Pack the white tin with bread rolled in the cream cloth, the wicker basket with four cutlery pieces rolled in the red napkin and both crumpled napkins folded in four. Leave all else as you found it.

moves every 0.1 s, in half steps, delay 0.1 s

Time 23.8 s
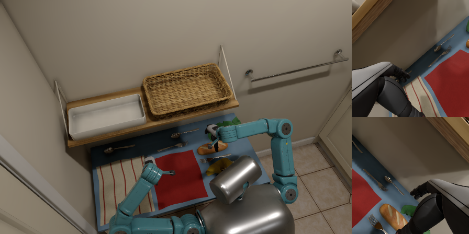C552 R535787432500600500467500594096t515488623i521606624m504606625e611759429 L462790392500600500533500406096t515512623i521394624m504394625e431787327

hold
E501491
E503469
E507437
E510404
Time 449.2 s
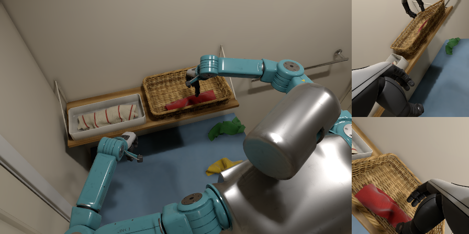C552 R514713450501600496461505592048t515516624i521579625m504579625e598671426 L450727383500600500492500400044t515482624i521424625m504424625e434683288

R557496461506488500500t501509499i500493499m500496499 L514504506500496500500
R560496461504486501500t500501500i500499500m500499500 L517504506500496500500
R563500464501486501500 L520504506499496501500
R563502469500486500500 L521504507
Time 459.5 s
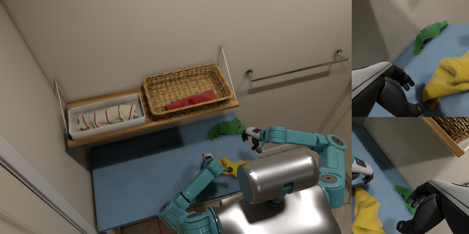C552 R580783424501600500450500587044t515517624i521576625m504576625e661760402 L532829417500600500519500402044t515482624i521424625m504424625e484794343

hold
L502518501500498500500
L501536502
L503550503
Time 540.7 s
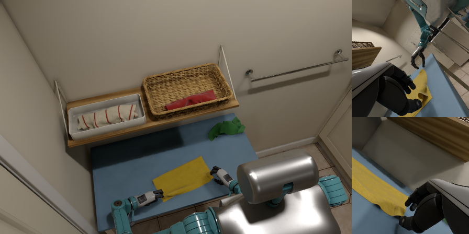C552 R541840407462584539462447576023t515528624i521566626m504566625e640798373 L465835377546584530424554464028t515475624i521432625m504432625e449776302

R515486498t500507498i500495498m500499499 L501474504478504511500
R518482503499498498500t500504499i500498499 L507478510484502514500t500502500i500498500m500498500
R521478508495494495500t500497501i500503501m500502501 L515482521487502517500t500502500i500498500m500498500
R525470513490490491500t500492501i500506501m500504501 L529484537490500520500t500505500i500496500m500496500
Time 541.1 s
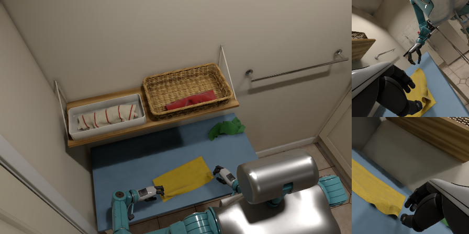C552 R544837408463585537460449576017t515532623i521563625m504565625e645796375 L466831379537591517418541459032t515476624i521429625m504429625e445770302

R533464517487486488500t500493501i500506501 L541486553490500522500t500502500i500498500m500498500
R536460518482484483500t500492500i500507500m500506500e540448557 L553488564489498524500t500506500i500494500m500494500
R540456519481484480500t500497500i500503500m500502500e539440563 L559490572489498524500t500502500i500498500m500498500
R543454518481486480500t500494500i500505500m500505500e534438555 L561492571490498522500t500506500i500494500m500494500
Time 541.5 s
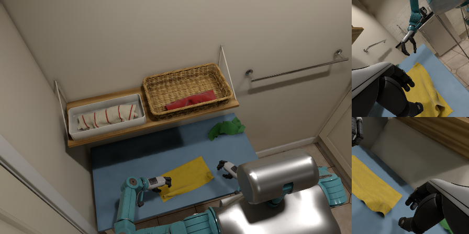C552 R552829411470592523447463576033t515523624i521571625m504571625e653786385 L475829392521597510413523456042t515481624i521424625m504424625e445770311

R543454518483490481500t500497500i500502500m500502500e531440546 L561496565491498518500i500496500m500496500
R541456518484494483500t500496500i500504500m500504500e527444537 L561506556493500517500
R541460518488498484500e523450529 L561520550493500517500
R540462519489502487500 L558532545494500515500
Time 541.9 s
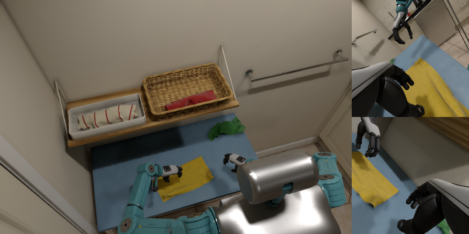C552 R562820414481598512439479576041t515519624i521575625m504575625e659775393 L488830404507600504411508455049t515485624i521421625m504421625e449774325

R540462521489502487500t500498500i500501500m500501500 L554538538494500513500
R538464521491502487500 L540538528495500509500
R536466518493502488500 L526532518496500505500
R533468517493504490500 L512526508
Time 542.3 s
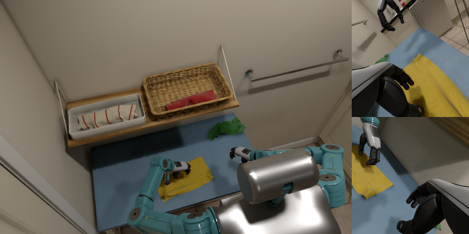C552 R570812418490599506439489578043t515518624i521576625m504576625e664766396 L496838410500600500411500455050t515485624i521421625m504420625e456779334

R532470519493504490500i500501500m500501500 L503520503
R530472519494504492500 L500518500
R529474516496506493500 L500514500
R527476514496506493500 L500512500
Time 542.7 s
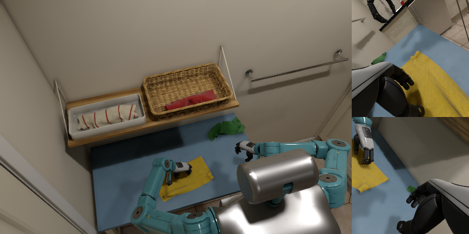C552 R577806422496600501441497581044t515517624i521576625m504577625e667760398 L497842410500600500411500455050t515485624i521421625m504420625e458780335

R525478515498506493500 L500510500
R516486509499504496500 L500508500
hold
hold
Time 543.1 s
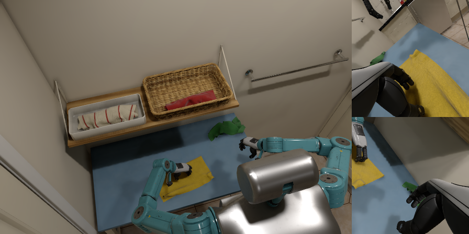C552 R580803423500600500443499582044t515517624i521576625m504577625e668758398 L497843410500600500411500455050t515485624i521421625m504420625e458781335

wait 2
L500502500
L500504500
L500508500
L500510500
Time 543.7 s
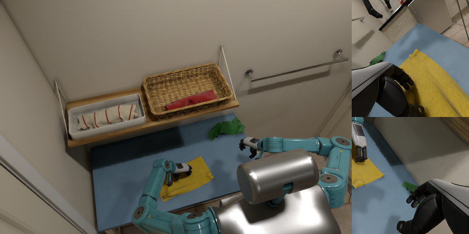C552 R580803423500600500443499582044t515517624i521576625m504577625e668758398 L497844411500600500411500455050t515485624i521421625m504420625e459781335

L501510498
L501508498
L501510498
Lt501500500
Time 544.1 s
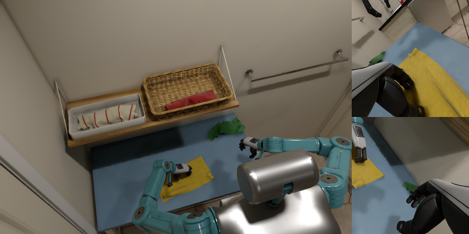C552 R580803423500600500443499582044t515517624i521576625m504577625e668758398 L497845411500600500411500455050t515486624i521421625m504421625e459781335

hold
Lt501500500
R499500502
hold
L499508498
hold
hold
Lm500499500
L499510498t501499500
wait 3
Lm501499501
Lt500495500i500504500m500504500
Lt501486498i500509499
Lt502472494i499518497m500509498
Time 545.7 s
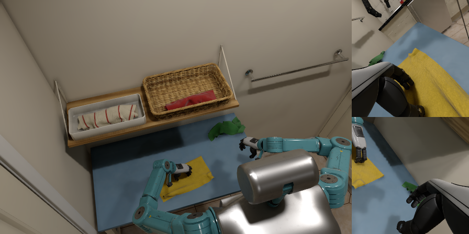C552 R580803423500600500443499582044t515517624i521576625m504577625e668758398 L497845411500600500411501455047t515485624i521422625m504422625e459781335

Lt503465489i499523494m500512497
Lt502477493i499517496m500510498
L499506498t500495499i500506499m500506500
L500506500499500502500t499505503i500501501
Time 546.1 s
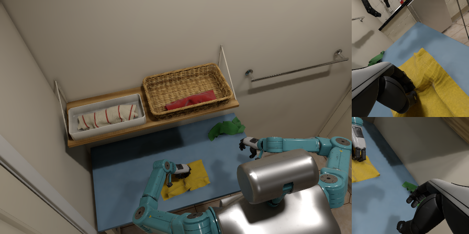C552 R580803423500600500443499582044t515517624i521576625m504577625e668758398 L497846411501600500411501455002t517455618i520441622m504435622e459782335

L498508499t499507504i500499502m500501502
L499510498t499507504
Lt499506503i500497502
Lt500505502i501495502m500498502
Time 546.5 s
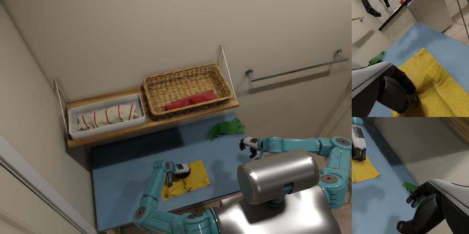C552 R580803423500600500443499582044t515517624i521576625m504577625e668758398 L497846411500600501411501455007t516462622i520442623m504437623e459782335

Lt499509502i501492502m500495502
Lt499514502i501488502m500492502
L497512497t499515502i500488502m500492502
L497510497t500514502i500488502m500492502
Lt500512501i500490501m500493501
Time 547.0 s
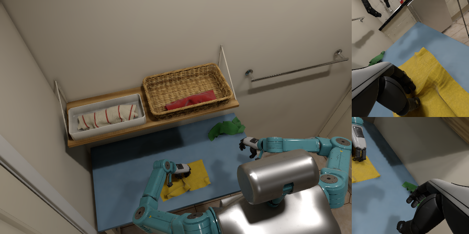C552 R580803423500600500443499582044t515517624i521576625m504577625e668758398 L497845411500600501411501455024t515472623i521434624m504432625e459781335

Lt500510501i500491501
Lm499495501
L499510498t501498500i500499500m500500501
Lt501489499i500505500m500503500
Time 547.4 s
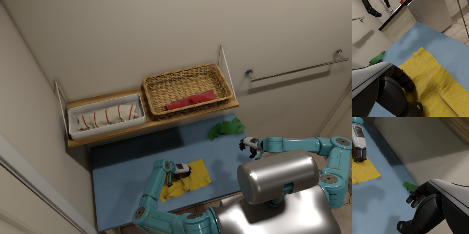C552 R580803423500600500443499582044t515517624i521576625m504577625e668758398 L497845411500600501411500455035t515478624i521428625m504428625e459781335

Lt502481496i500511498m500506499
Lt502477494i500514497m500507498
Lt502482494i500512497m500507498
Lt500493498i500506499m500504500
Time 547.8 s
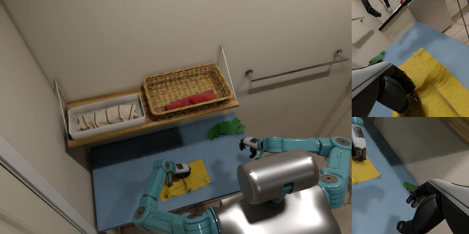C552 R580803423500600500443499582044t515517624i521576625m504577625e668758398 L497846411500600500411500455003t517456619i521441622m504436623e459782335

L499508498t499502502i500500501
Lt499505502i500499501m500500501
L499510498t499505502i500497501m500500501
Lt500505502i500497502
L497512497t500504502i500496502m500499502
Lt500507502i500494502m500498502
L497512497t499510502i500492502m500496502
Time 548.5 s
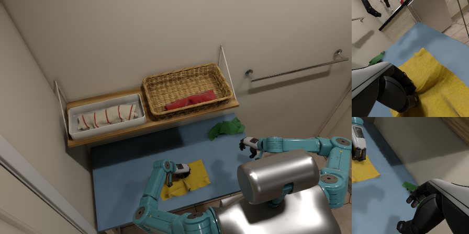C552 R581803423500600500443499582044t515517624i521576625m504577625e668758398 L497845411501600501411501455007t516462622i521442623m504438624e460782335

L497510495t499511502i500492502
Lt500510502i500492502m500495502
Lt500509502i501492502m500495502
Lt500506502i501495502m500497502
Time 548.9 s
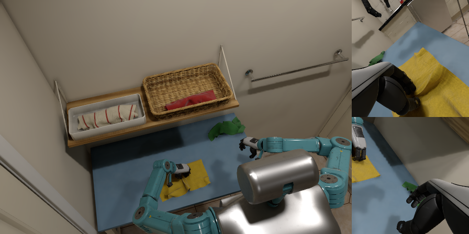C552 R580803423500600500443499582044t515517624i521576625m504577625e668758398 L497845411500600501411501455019t515470624i521436625m504435625e459781335

Lt500506502i501495502
L499512498t501500500i500498500m500499500
Lt501491498i500504499m500503499
L499510498t502484496i499509498m500505499
Lt502481494i499512497m500507498
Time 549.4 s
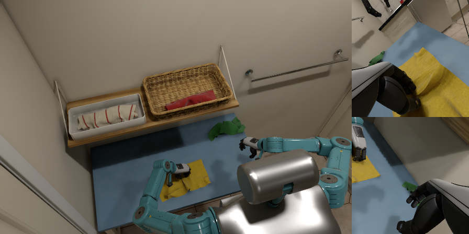C552 R580803423500600500443499582044t515517624i521576625m504577625e668758398 L497845411500600501411500455010t516464623i521439624m504437624e459781335

L497510497t502480492i499513495m500507497
Lt501487495i500509497m500505499
Lt501491497i500506498m500503500
L497510497t501493498
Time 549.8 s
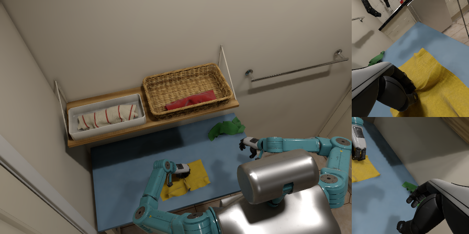C552 R580803423500600500443499582044t515517624i521576625m504577625e668758398 L497845411500600501411501455001t516459622i521443623m504442624e459782335

Lt500496499i500504499m500502500
Lt500499500i500502500m500501500
L497512495t500497499i500503500
hold
Lt501490496i500506498m500503499
Lt501486495i500508497m500504499
Lt502478490i499514494m500507497
L497510495t503474487i499517493m500509497
Lt504472485i499519492m500510496
L497512497t504471484i498520491
Lt503470483i498520490m501510495
L497512495t503469483m501511495
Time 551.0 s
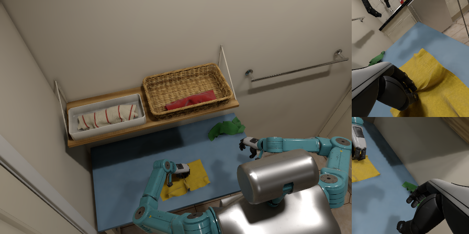C552 R580803423500600500443499582044t515517624i521576625m504577625e668758398 L497845411501600501411501455000t517458622i523444624m503443624e459782335

Li497521490
hold
L496510499
hold
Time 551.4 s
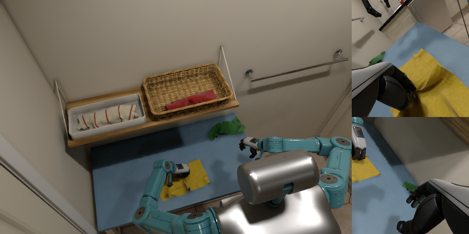C552 R580803423500600500443499582044t515517624i521576625m504577625e668758398 L497845411501600501411501455000t516458622i521444624m503444624e459782335

hold
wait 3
L499500498
L499498496
L499490498
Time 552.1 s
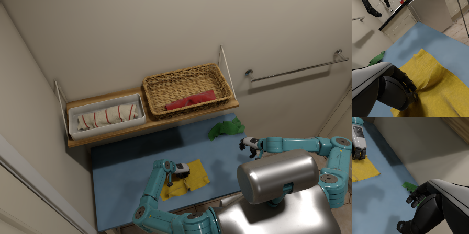C552 R580803423500600500443500582044t515517624i521576625m504577625e668758398 L497845411500600500411500455000t516458622i521443624m503444624e459781335

L499478498t504469483
L500466500i498522489
L500462500
L499458502
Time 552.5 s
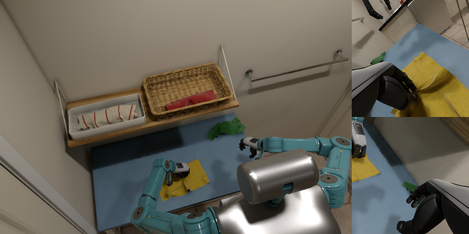C552 R580803423500600500443499582044t515517624i521576625m504577625e668758398 L497840410500600500411500455000t516458622i522443624m503444624e457779334

L499456502m501510495
L500456500
L500464500
L500478500
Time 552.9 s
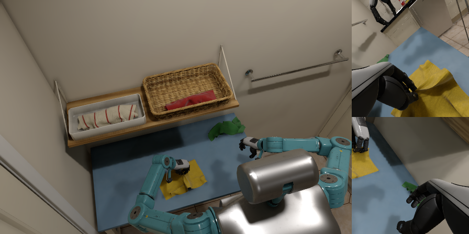C552 R580803423500600500443499582044t515517624i521576625m504577625e668758398 L497831410500600500411500455000t516458622i522443624m503444624e454777334

L500492500
hold
hold
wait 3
L500484500
